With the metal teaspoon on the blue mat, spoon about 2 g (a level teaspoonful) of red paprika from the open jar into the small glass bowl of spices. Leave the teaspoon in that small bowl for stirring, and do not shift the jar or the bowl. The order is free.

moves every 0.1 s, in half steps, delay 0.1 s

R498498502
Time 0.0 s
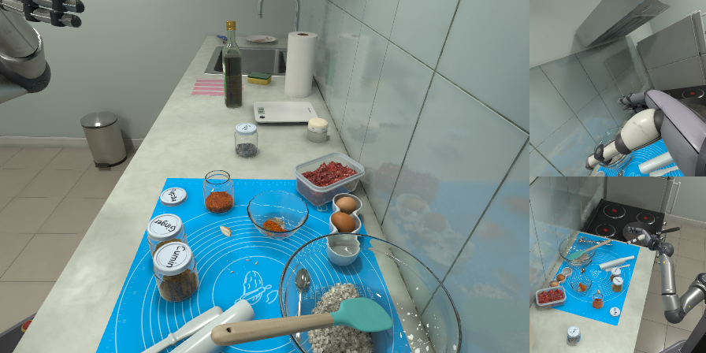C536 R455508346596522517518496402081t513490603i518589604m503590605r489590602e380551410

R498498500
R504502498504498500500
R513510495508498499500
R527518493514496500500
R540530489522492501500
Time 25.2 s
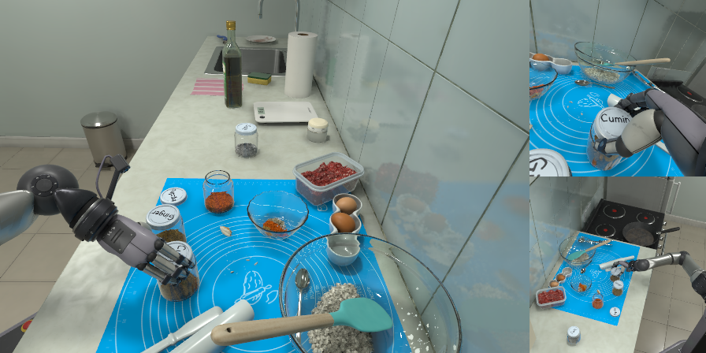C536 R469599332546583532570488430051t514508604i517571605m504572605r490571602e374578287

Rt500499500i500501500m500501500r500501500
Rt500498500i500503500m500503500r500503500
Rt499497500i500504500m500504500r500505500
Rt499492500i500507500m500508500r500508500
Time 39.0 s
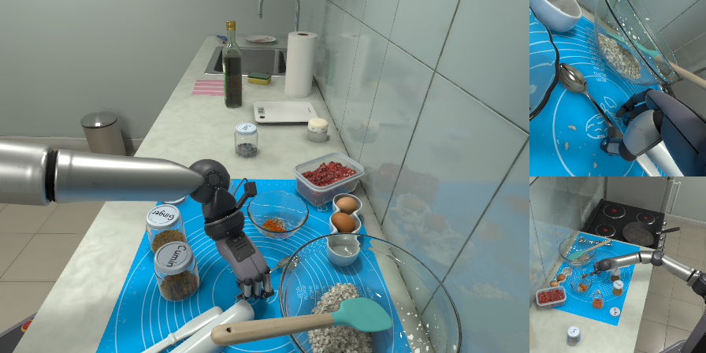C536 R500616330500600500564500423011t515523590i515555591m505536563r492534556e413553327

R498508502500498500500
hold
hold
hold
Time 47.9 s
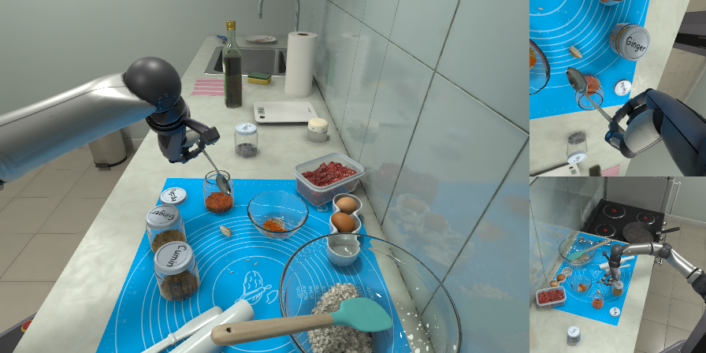C536 R474576379550546573434575497000t515532591i516541591m506538552r492536547e406550311

R495484544527538509500
R497486544529540510500
R497486542529538510500
R499488540529538510500
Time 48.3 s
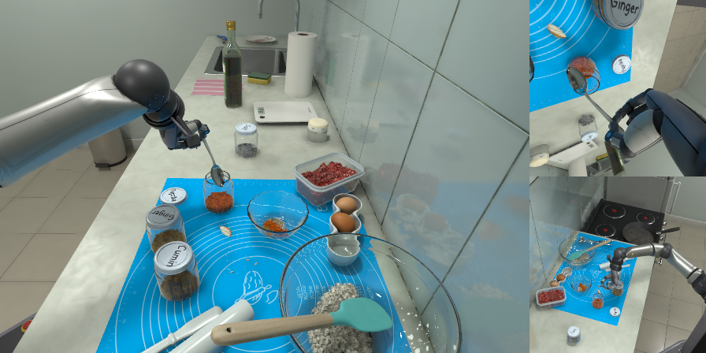C536 R474573386563538567433570523000t515532591i516541591m506538552r492536547e405552309

R499488538529538510500
R501488538527538509500
R504488537527538509500
R506488535527538509500
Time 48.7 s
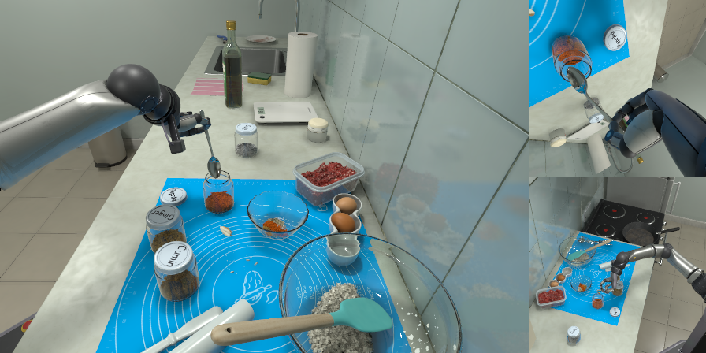C536 R475571392575532558437561548000t515532591i516541591m506538552r492536547e404553308

R508490533527536509500
R505492523519526506500
hold
R497496506504506500500t504523479i503484489
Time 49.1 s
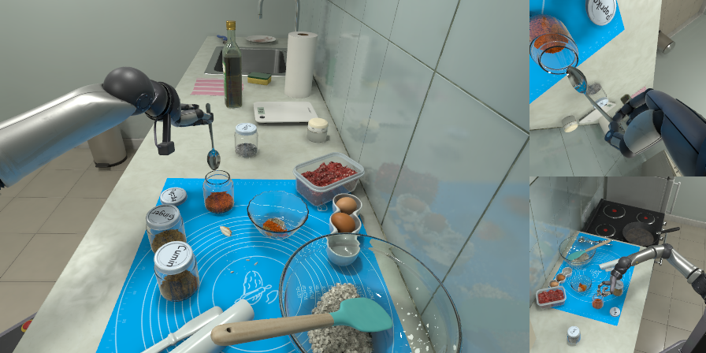C536 R477569397584528546446550568000t515532591i516541591m506538552r492536547e404553308

hold
hold
hold
Rt505519484i504482486
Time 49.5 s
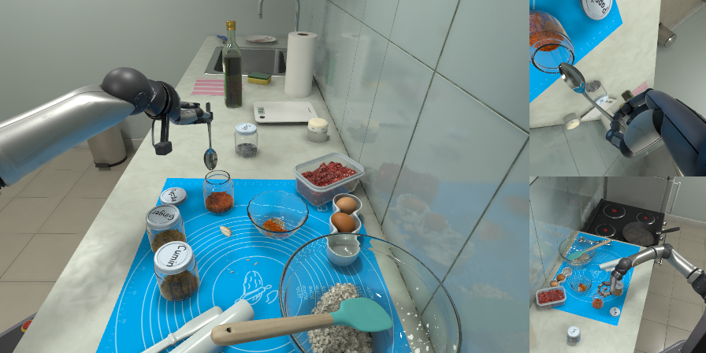C536 R477569398585528544448548570000t514535588i516542593m506538552r492536547e404553308

R498498498504494502500t503509499i505482481
R495498493512484503500t501506503i504484483
R495498489517474506500t501507502i504484484
R493498487521468507500i504484485
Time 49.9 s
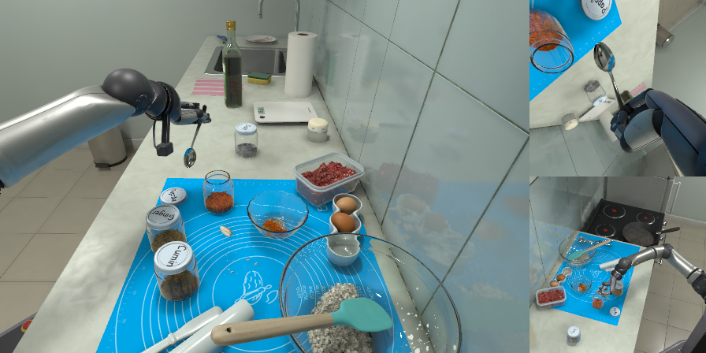C536 R477569397584528547445546570000t516546579i517538590m506538552r492536547e404554308

R496498485523468507500
R496498485523466507500
R498498486523466507500i504483484
R498498486524466505500
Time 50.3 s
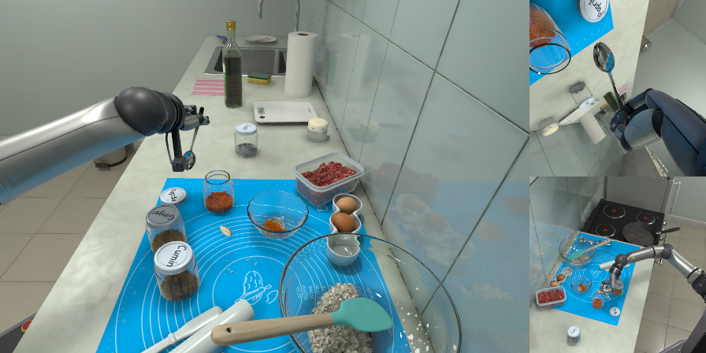C536 R476569395573524564432536564000t516546580i517538590m506538552r492536547e403555307

R500498486522470505500
R499498490520476504500
R499498494516480504500e512504516
R498498496512484503500
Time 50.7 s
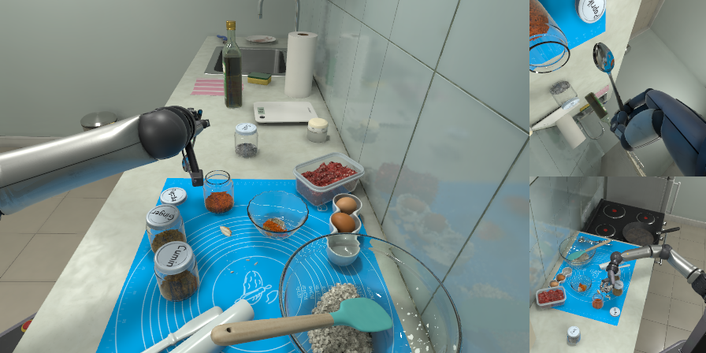C536 R475569393560517579420526555000t516546580i517538591m506538552r492536547e405554309

R501500494510486501500
R501500494508490501500
hold
hold
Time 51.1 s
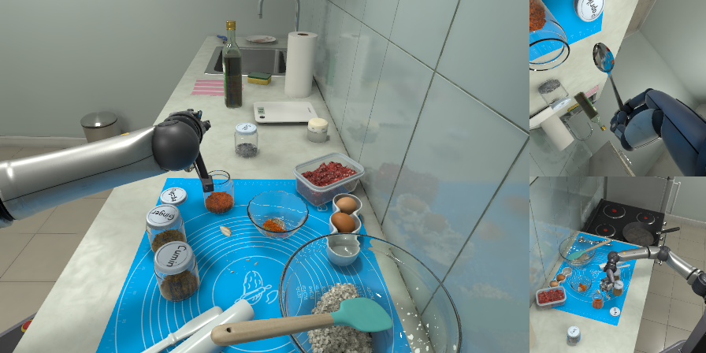C536 R475569393552513584416522549000t516546580i517538591m506538552r492536547e406557312

hold
hold
hold
R503488504497504492500
R509478507494508481500
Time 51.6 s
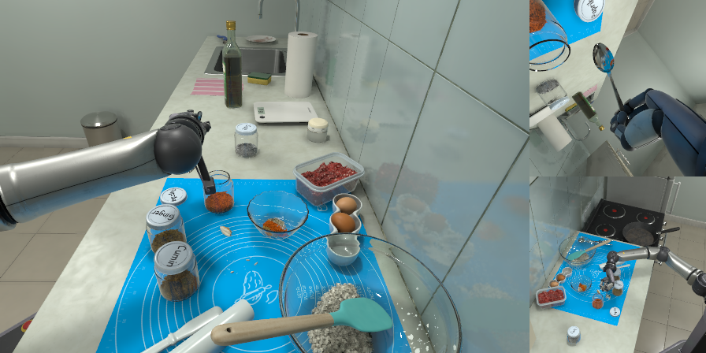C536 R475569392552512585415521549000t516546580i517538591m506538552r492536547e407557312

R515472510493512475500
R521476509491512473500
R525484511491512475500
R527492511491512475500
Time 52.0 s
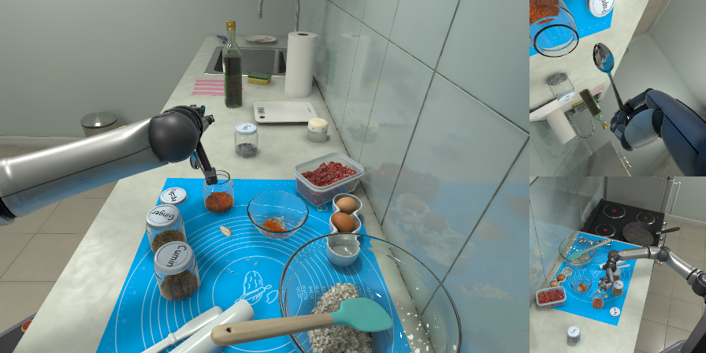C536 R478566393557509582421532552000t516546580i517538591m506538552r492536547e406557312

R523502513491514473500
R519510512493514473500
R511510507494510479500
hold
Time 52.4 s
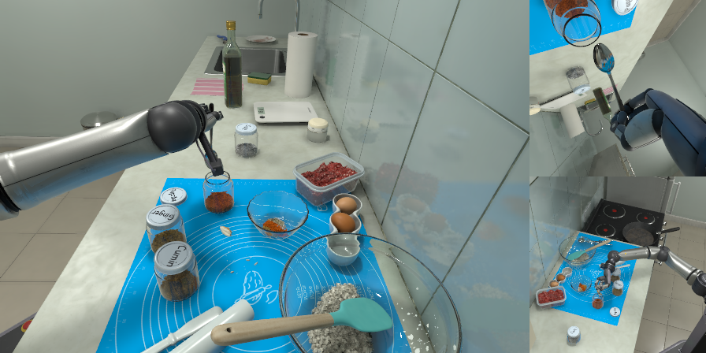C536 R483566395564504577430546555000t516546580i517538591m506538552r492536547e407556312

hold
hold
hold
R498516502500502498500
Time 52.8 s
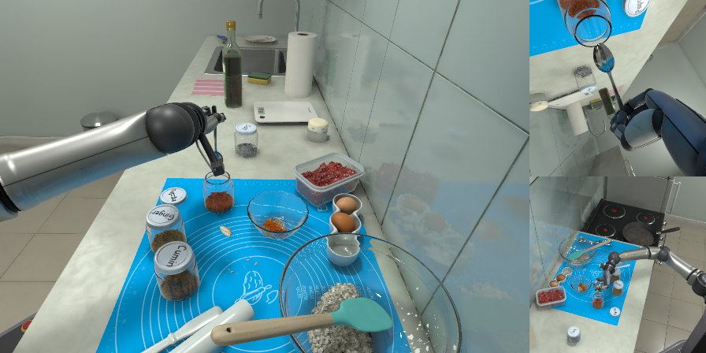C536 R484566395566502575434550556000t516546580i517538591m506538552r492536547e407556312

R498532502
R498544502502502498500
R500548498504502500500
R498546498508500501500
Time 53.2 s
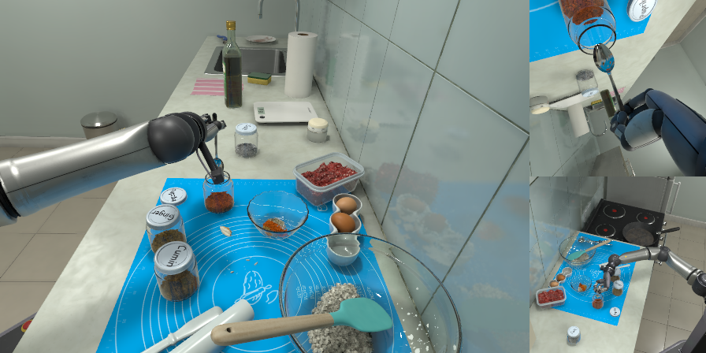C536 R484571395566501575435550557000t516546580i517538591m506538552r492536547e406557311

R498544498508500501500
R498540500508500499500
R498538502508500499500
R498536504
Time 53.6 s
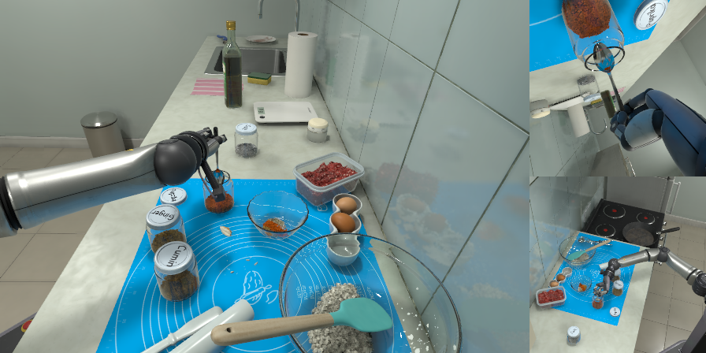C536 R484579395566498575435548559000t516546580i517538591m506538552r492536547e406559311

R498536504506500501500
R498532502
R498530500
R498522502492500499500
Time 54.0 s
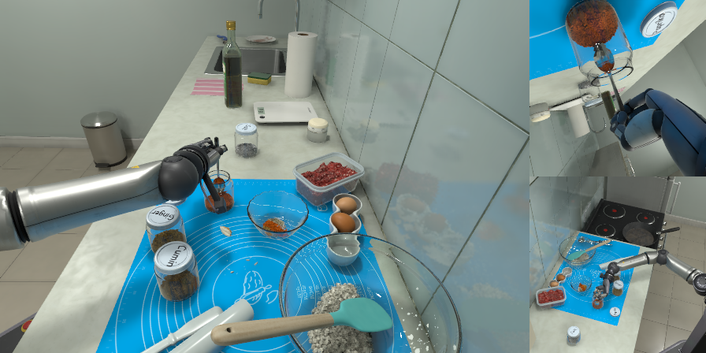C536 R484585395566495575435546561000t516546580i517538591m506538552r492536547e406563311

R497516508480500498500
R497510510470500498500
R497506508468500498500
R500506504468502498500
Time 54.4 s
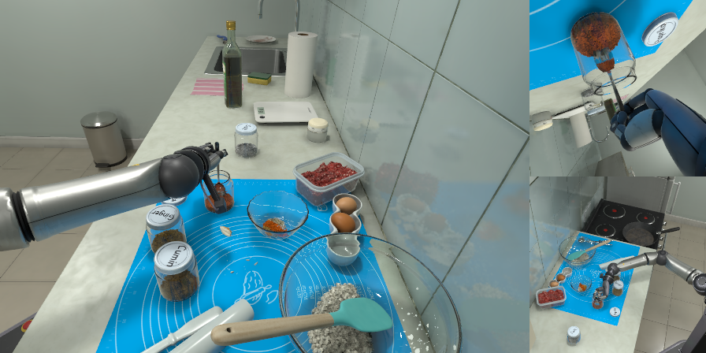C536 R484588396566503575435552555000t516546580i517538591m506538552r492536547e406564312

R500506502470502498500
R498508502470500498500
R498508502472500499500e507502513
R498510500472500497500e505504511
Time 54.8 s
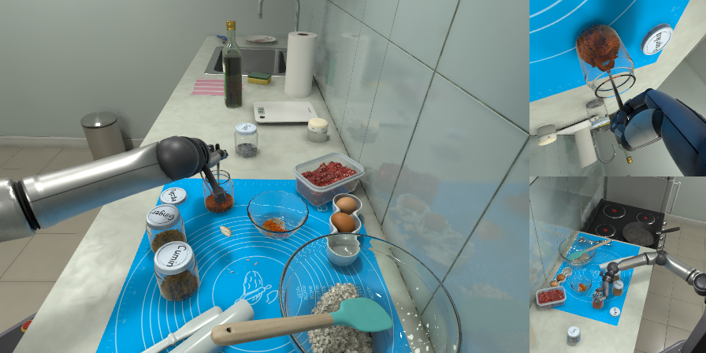C536 R484590396566515573436561546000t516546580i517538591m506538552r492536547e407563314

R498508498472500497500
R498504502474500497500
R497496510474500499500
R496494518474500499500
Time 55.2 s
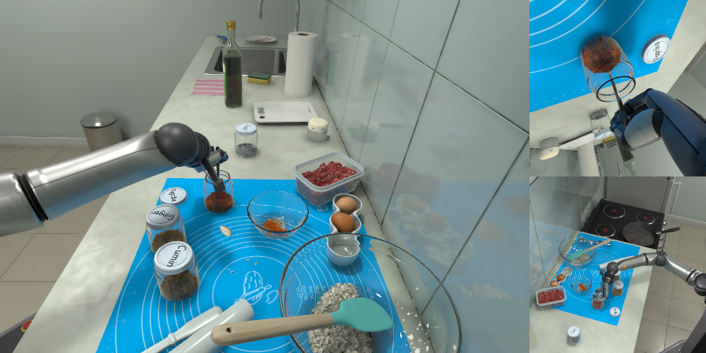C536 R484591396567525570436568536000t516546580i517538591m506538552r492536547e408564316

R497490522472502499500
R497490526470502498500
R497492526468502498500
R497494526466500498500
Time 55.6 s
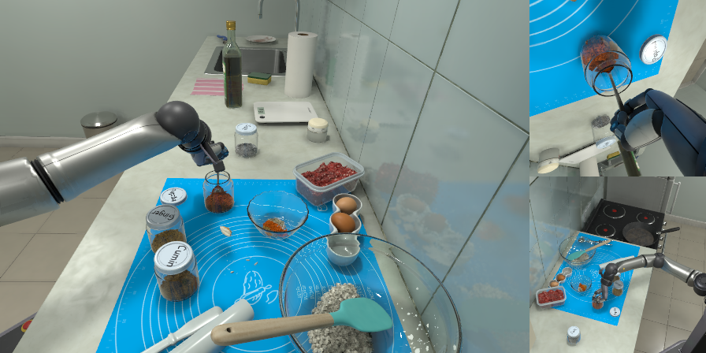C536 R484591399567535565437573525000t516546580i517538591m506538552r492536547e411563320

R495496526462500495500
R497500528460500495500
R495502528456500497500
R496504532458500497500
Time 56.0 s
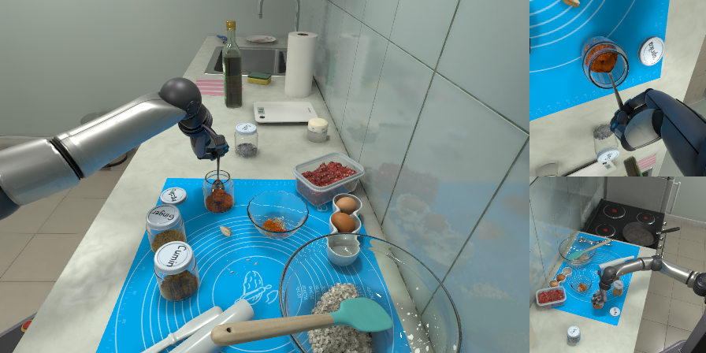C536 R483591403567547557438578509000t516546580i517538591m506538552r492536547e414562328

R494504534458502497500
R496504534458502495500
R494506530456502497500
R495504524456500497500
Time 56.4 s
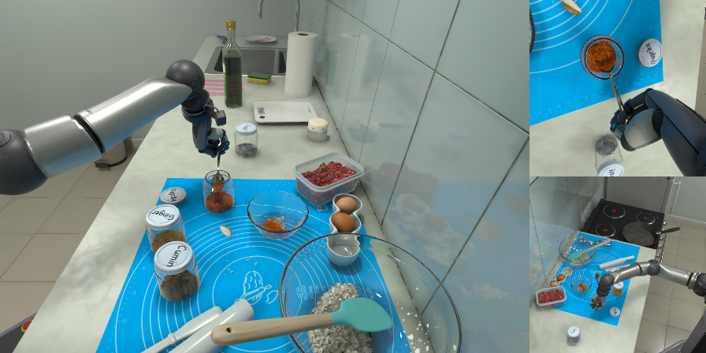C536 R483593408568558544439579491000t516546580i517538591m506538552r492536547e416560340

R496500518458500497500
R497488512464500496500
R497476506472500497500
R496460500482500498500
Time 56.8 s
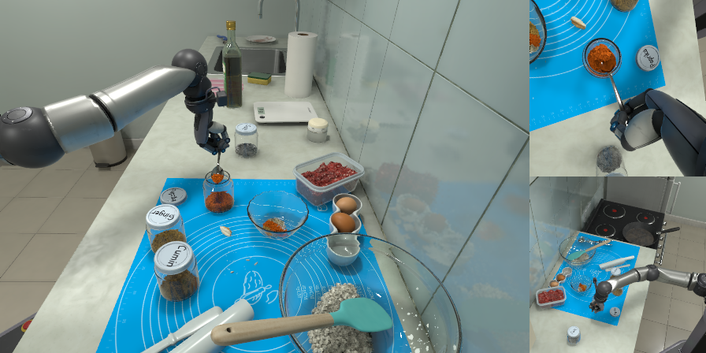C536 R483593410569566530440575473000t516546580i517538591m506538552r492536547e417557352

R497450494488500499500
R497456494
hold
hold
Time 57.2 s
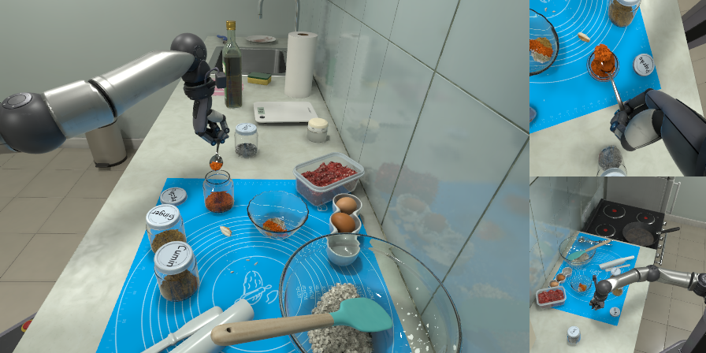C536 R483586410569567525440573468000t516546580i517538591m506538552r492536547e416554356

hold
hold
hold
R496496500
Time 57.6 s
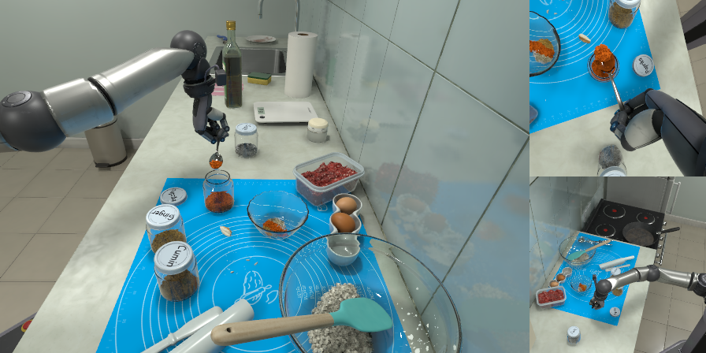C536 R483586409569567525440573468000t516546580i517538591m506538552r492536547e416553357

hold
hold
hold
hold
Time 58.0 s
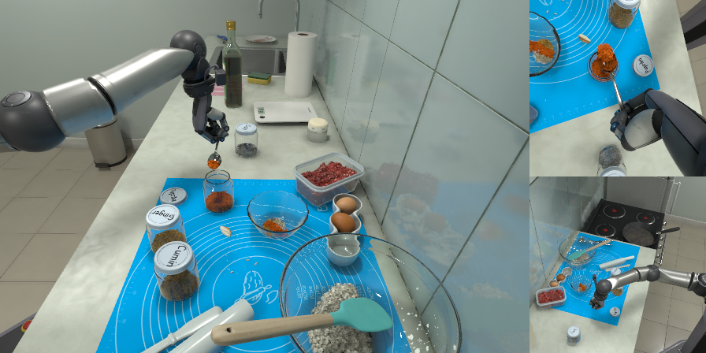C536 R483585409569567525440573468000t516546580i517538591m506538552r492536547e416553357

hold
hold
hold
hold
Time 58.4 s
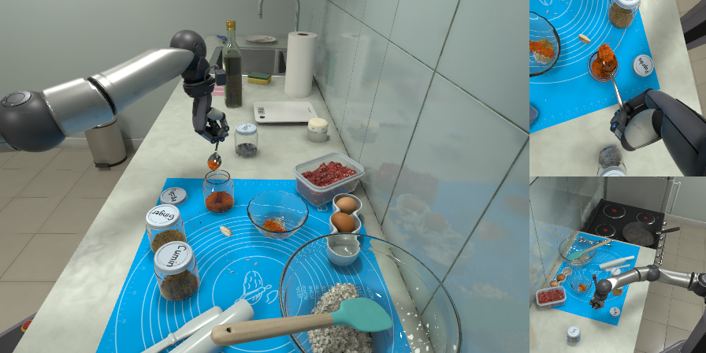C536 R483585409569567525440573468000t516546580i517538591m506538552r492536547e416553357

hold
hold
hold
hold
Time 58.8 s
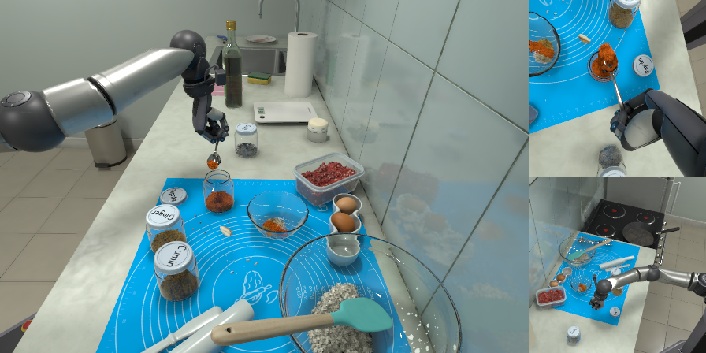C536 R483585409569567525440573468000t516546580i517538591m506538552r492536547e416553357

hold
hold
hold
hold
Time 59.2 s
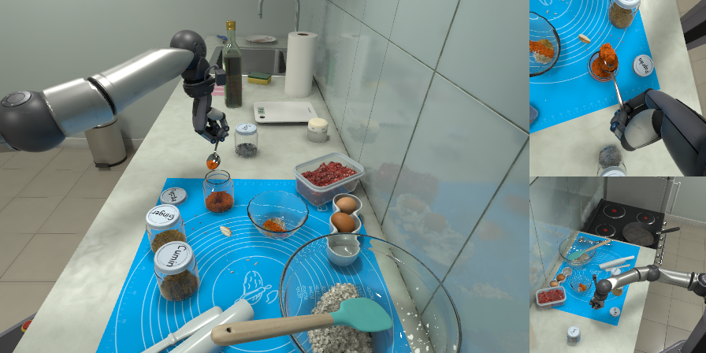C536 R483585409569567525440573468000t516546580i517538591m506538552r492536547e416553357

hold
hold
hold
hold
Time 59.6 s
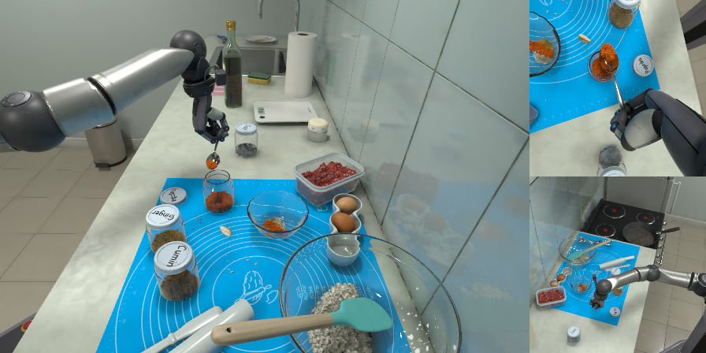C536 R483585409569567525440573468000t516546580i517538591m506538552r492536547e416553357

hold
hold
hold
hold
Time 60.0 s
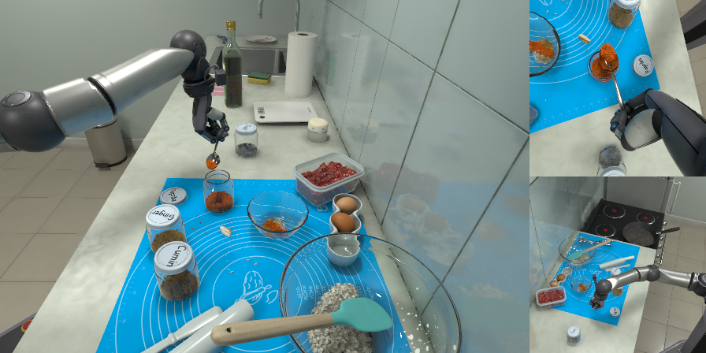C536 R483585409569567525440573468000t516546580i517538591m506538552r492536547e416553357

hold
hold
hold
hold
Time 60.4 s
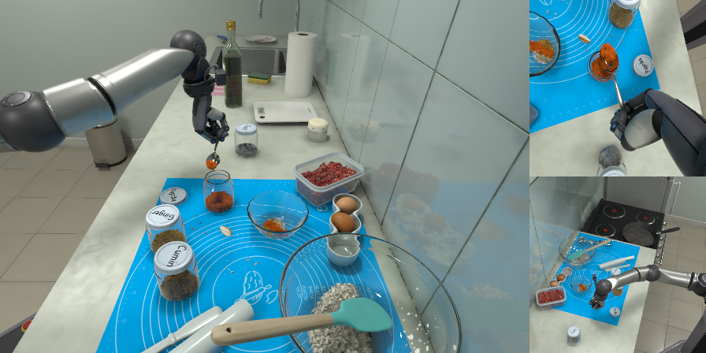C536 R483585409569567525440573468000t516546580i517538591m506538552r492536547e416553357

hold
hold
hold
hold
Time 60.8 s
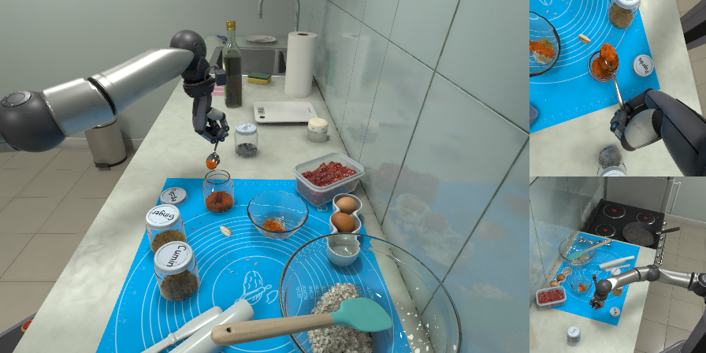C536 R483585409569567525440573468000t516546580i517538591m506538552r492536547e416553357

hold
hold
hold
hold
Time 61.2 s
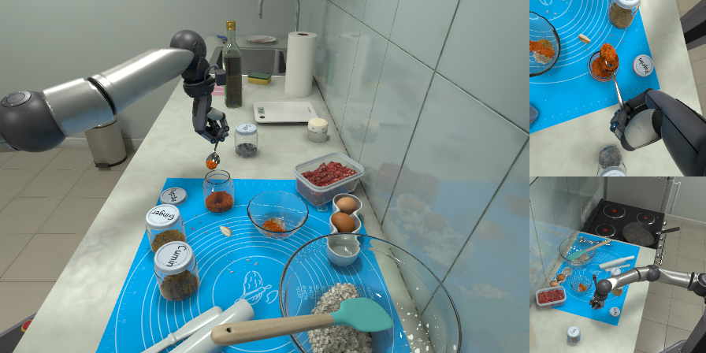C536 R483585409569567525440573468000t516546580i517538591m506538552r492536547e416553357

hold
hold
hold
hold
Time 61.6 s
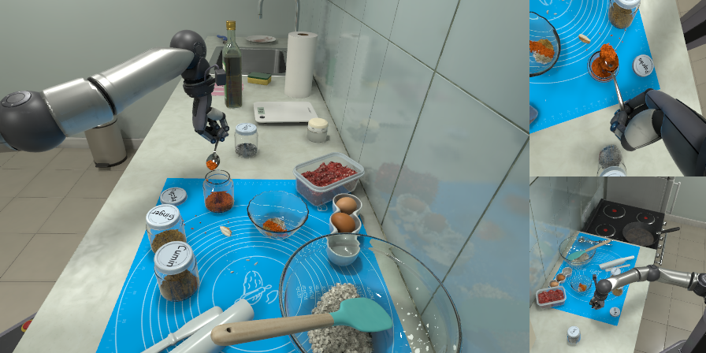C536 R483585409569567525440573468000t516546580i517538591m506538552r492536547e416553357

hold
hold
hold
hold
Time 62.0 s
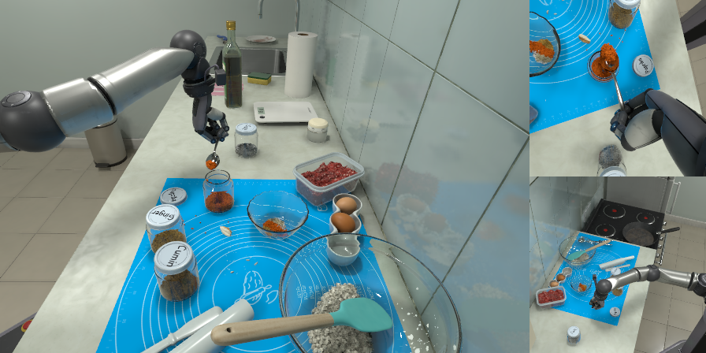C536 R483585409569567525440573468000t516546580i517538591m506538552r492536547e416553357

hold
hold
hold
hold
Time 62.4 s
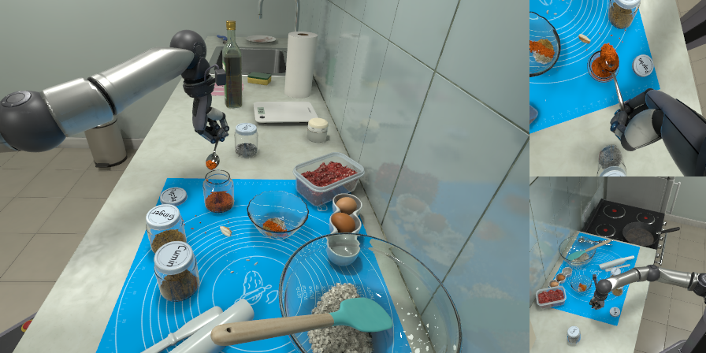C536 R483585409569567525440573468000t516546580i517538591m506538552r492536547e416553357

hold
hold
hold
hold
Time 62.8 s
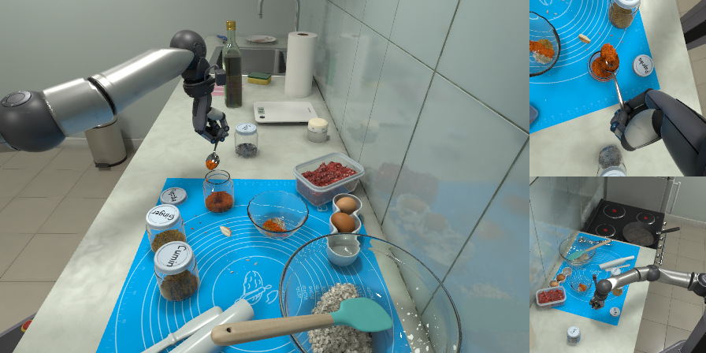C536 R483585409569567525440573468000t516546580i517538591m506538552r492536547e416553357

hold
hold
hold
hold
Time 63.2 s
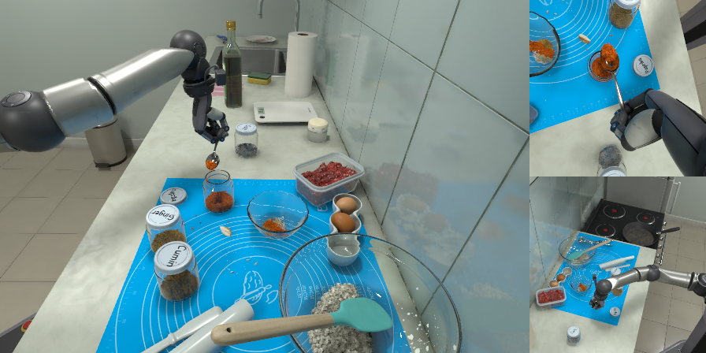C536 R483585409569567525440573468000t516546580i517538591m506538552r492536547e416553357

hold
hold
hold
hold
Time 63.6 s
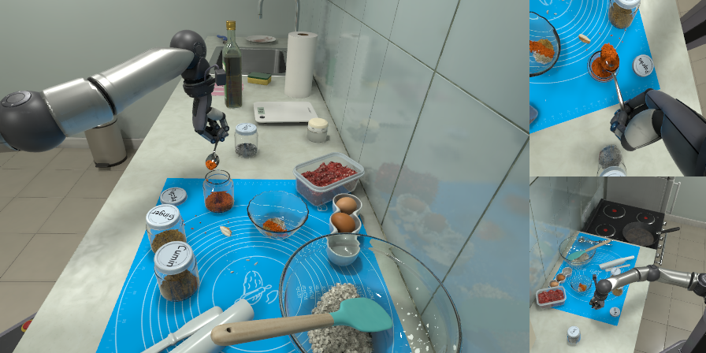C536 R483585409569567525440573468000t516546580i517538591m506538552r492536547e416553357

hold
hold
hold
hold
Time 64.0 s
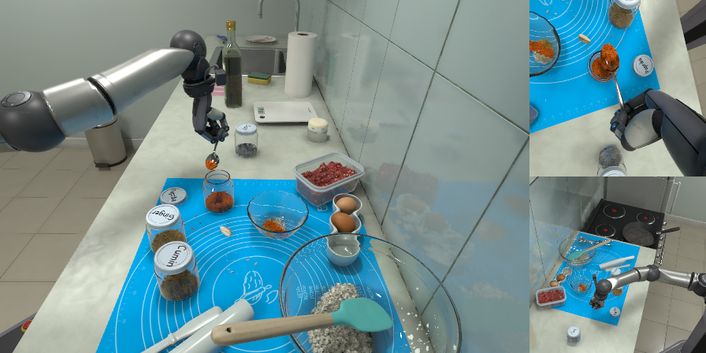C536 R483585409569567525440573468000t516546580i517538591m506538552r492536547e416553357

hold
hold
hold
hold
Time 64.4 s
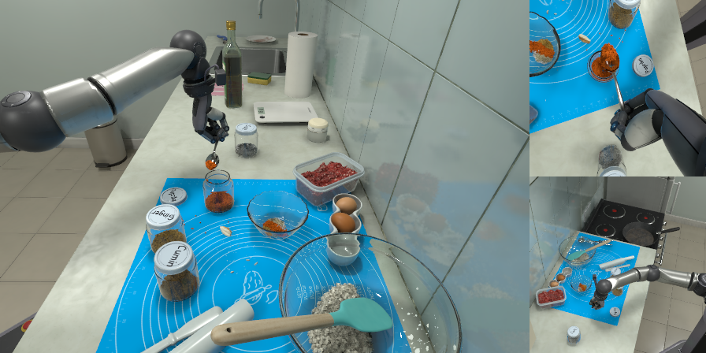C536 R483585409569567525440573468000t516546580i517538591m506538552r492536547e416553357

hold
hold
hold
hold
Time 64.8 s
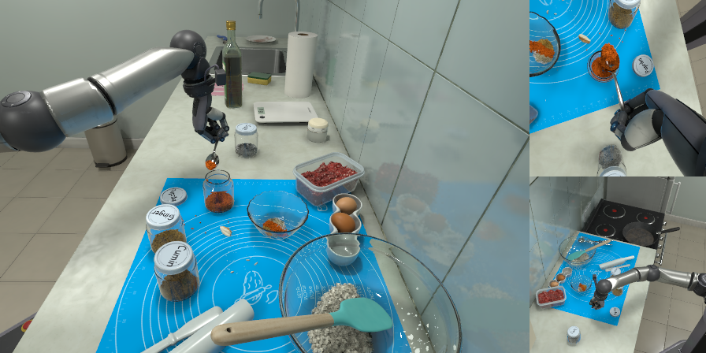C536 R483585409569567525440573468000t516546580i517538591m506538552r492536547e416553357

hold
hold
hold
hold
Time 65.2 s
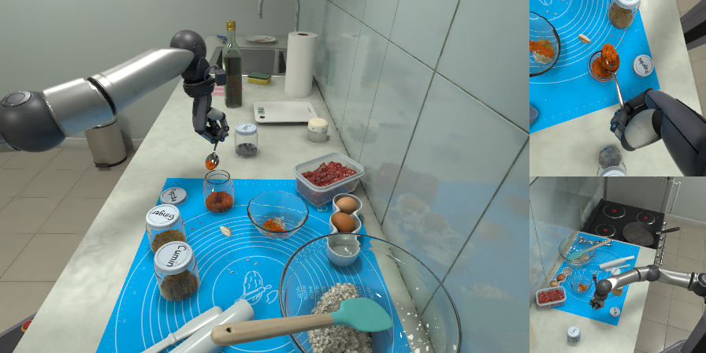C536 R483585409569567525440573468000t516546580i517538591m506538552r492536547e416553357

hold
hold
hold
hold
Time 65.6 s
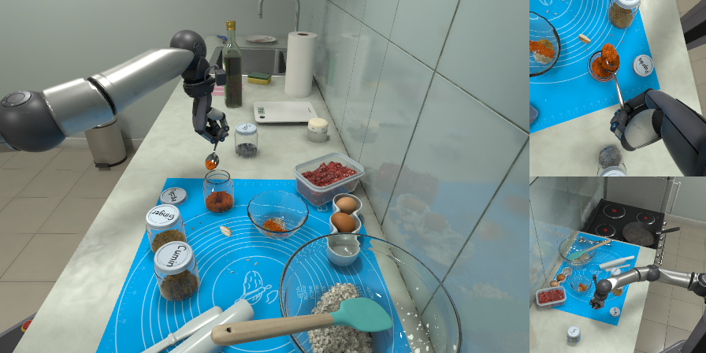C536 R483585409569567525440573468000t516546580i517538591m506538552r492536547e416553357

hold
hold
hold
hold
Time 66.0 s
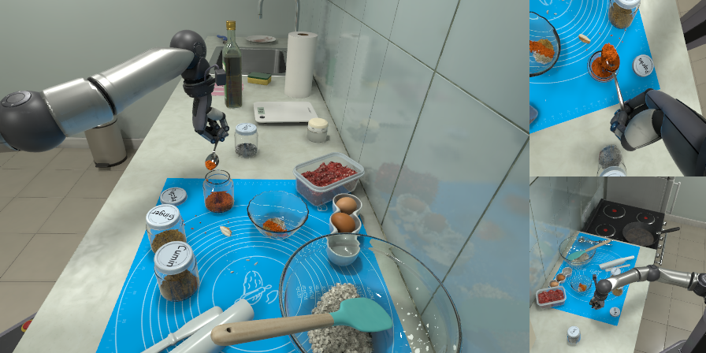C536 R483585409569567525440573468000t516546580i517538591m506538552r492536547e416553357

hold
hold
hold
hold
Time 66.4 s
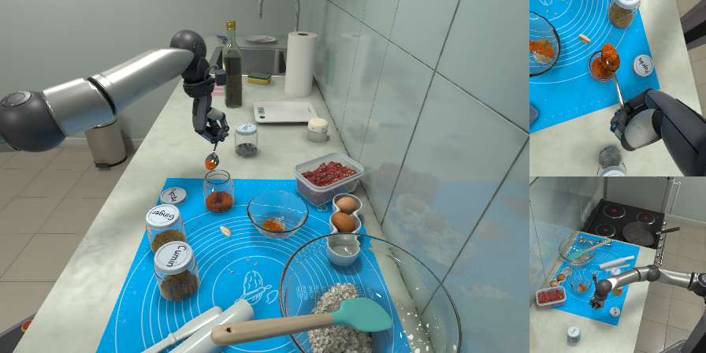C536 R483585409569567525440573468000t516546580i517538591m506538552r492536547e416553357

hold
hold
hold
hold
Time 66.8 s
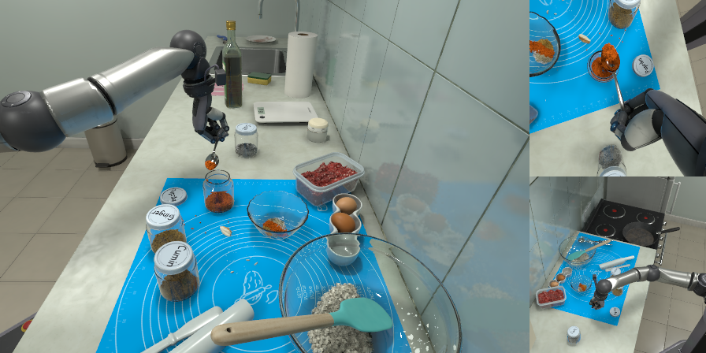C536 R483585409569567525440573468000t516546580i517538591m506538552r492536547e416553357

hold
hold
hold
hold
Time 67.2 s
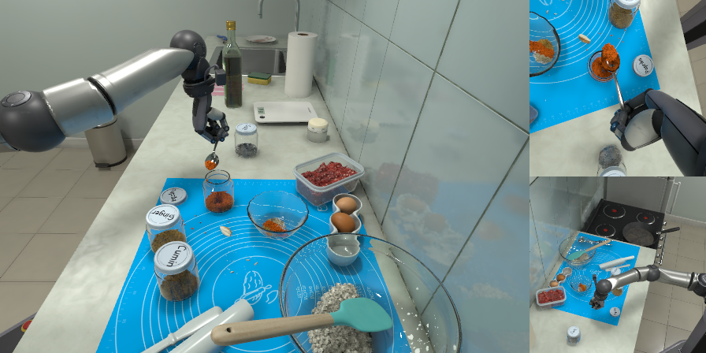C536 R483585409569567525440573468000t516546580i517538591m506538552r492536547e416553357

hold
hold
hold
hold
